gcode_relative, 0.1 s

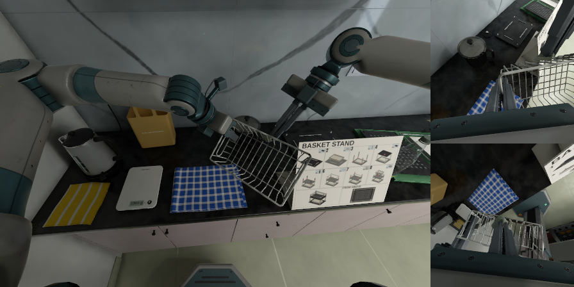R 489 -186 1198, -19 46 -87, -71 -67 -20, 3. L 534 -65 1151, 33 -52 -79, -71 -68 15, 5. Base. Head 0 46. Camera 137 -2 1530, 69 0 -72, 0 -100 0

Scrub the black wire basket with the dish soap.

T1 G91 G1 X-11.5 Y-12.2 Z1.3 A0.0 B0.0 C0.0 S0.0
T2 G91 G1 X0.0 Y0.0 Z0.0 A0.0 B0.0 C0.0 S0.0
